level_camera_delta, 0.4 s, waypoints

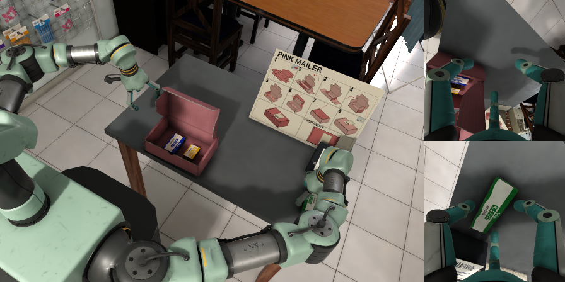R 412 923 474, 3 100 4, -89 0 46, 78, tips 0 -47 147, 41 24 146, -41 24 146. L -199 816 811, 17 97 15, -55 -3 83, 83, tips 0 50 146, 43 -25 146, -43 -25 146. Base. Camera 1753, 6 80 60, 100 -7 0

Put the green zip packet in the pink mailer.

R500510500500498500501t500499500i501501500m500500500 L499500500500500500501t500499500i500500500m500500500 B501499500
